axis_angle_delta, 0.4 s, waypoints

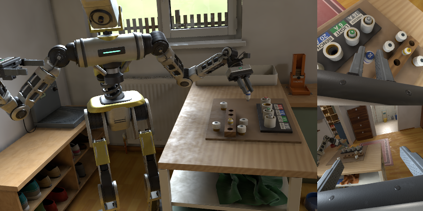R 314 -299 388, 37 93 -7, 93 -37 -1, 110. L 274 568 145, 73 5 -68, 8 -100 1, 21. Base. Camera 1417 -118 599, -91 21 -36, 26 96 -9

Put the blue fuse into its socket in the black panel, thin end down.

right position: 0.0 0.0 0.0
left position: 1.0 8.2 -1.1; rotation: 0.45 -0.13 0.88 1.0; gripper: 1.1
base: 0.0 0.0 0.0
